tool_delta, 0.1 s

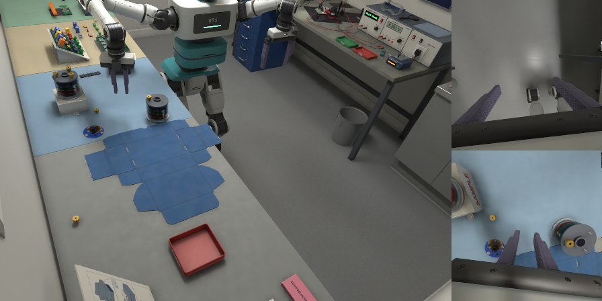R -359 813 1202, 0 100 0, 99 0 11, 34. L 315 713 1400, 0 100 0, -86 0 -50, 128. Base. Camera 948, 8 68 73, 99 -11 0

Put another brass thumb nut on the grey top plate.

R501481504500500482500 L500500500 B500500500
